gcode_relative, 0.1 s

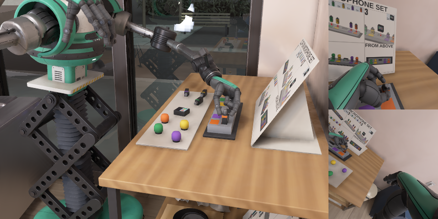R 350 -483 1198, 0 0 -100, 100 0 0, 96, tips 15 -12 123, 21 106 124, 4 106 125, -13 107 122, -28 104 102. L 638 -158 928, 1 -73 -68, -100 -1 -1, 12, tips 15 -28 124, 15 -66 125, 6 -45 63, -10 -43 56, -22 -42 51. Base. Camera 742 -1196 1312, -27 90 -34, 96 28 -1

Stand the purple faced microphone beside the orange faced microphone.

T2 G91 G1 X-6.5 Y11.0 Z3.2 A2.9 B0.0 C0.3 S28.2
T2 M100 (thumb) 0.0 2.2 0.0
T2 M100 (index) 0.0 -2.5 -0.1
T2 M100 (middle) 0.0 0.3 2.8
T2 M100 (ring) 0.0 0.6 1.9
T2 M100 (little) 0.5 0.2 1.8
